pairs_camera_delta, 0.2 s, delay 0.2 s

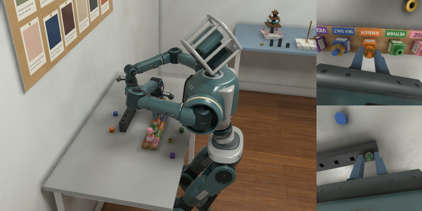R -158 -24 2133, 0 84 54, 22 -53 82, 26. L -11 58 1992, 1 85 53, -39 49 -78, 27. Base. Camera 1208, 0 -84 -54

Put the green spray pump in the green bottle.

R: position x=+0 y=+0 z=+0 rotation rx=+0.0 ry=-0.4 rz=-0.3 grip=-26 | L: position x=+0 y=+2 z=+1 rotation rx=-0.1 ry=+0.0 rz=+0.0 grip=-27 | base forward=+0 left=+0 turn_left=+0.0
